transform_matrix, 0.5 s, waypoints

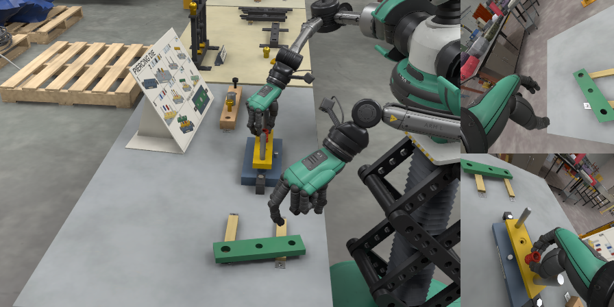R 450 -140 98, -1 4 -100, 88 48 1, 17, tips 14 27 124, 24 60 125, 6 60 125, -10 43 56, -22 42 51. L 497 397 216, 0 1 -100, -98 -19 0, 66, tips 15 -6 125, 24 -87 125, 6 -87 126, -10 -40 66, -22 -39 59. Base. Camera 733 1115 782, -13 -85 -51, -99 14 0
right matrix: -0.482 0.876 -0.010 0.450 0.875 0.482 0.040 -0.140 0.040 0.010 -0.999 0.098; gripper: 0.017; thumb: 0.014 0.027 0.124; index: 0.024 0.060 0.125; middle: 0.006 0.060 0.125; ring: -0.010 0.043 0.056; little: -0.022 0.042 0.051
left matrix: 0.190 -0.982 0.002 0.497 -0.982 -0.190 0.005 0.397 -0.005 -0.003 -1.000 0.216; gripper: 0.066; thumb: 0.015 -0.006 0.125; index: 0.024 -0.087 0.125; middle: 0.006 -0.087 0.126; ring: -0.010 -0.040 0.066; little: -0.022 -0.039 0.059
base: 0.000 0.000 0.000

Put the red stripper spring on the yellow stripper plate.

right matrix: -0.482 0.876 -0.009 0.450 0.875 0.482 0.040 -0.140 0.039 0.011 -0.999 0.097; gripper: 0.018; thumb: 0.014 0.026 0.124; index: 0.024 0.061 0.125; middle: 0.006 0.061 0.125; ring: -0.011 0.042 0.056
left middle: 0.006 -0.088 0.126; little: -0.021 -0.040 0.059
